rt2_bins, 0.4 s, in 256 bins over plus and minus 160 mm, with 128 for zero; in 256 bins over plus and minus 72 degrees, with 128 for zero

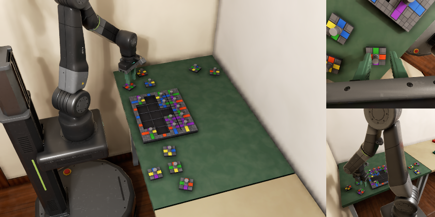R 346 191 72, 0 -1 -100, -76 -65 0, 34. Base. Camera 143 -1078 1079, 20 70 -69, 96 -28 0

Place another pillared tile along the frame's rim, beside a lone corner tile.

0 125 147 117 128 128 115 176 128 128 128
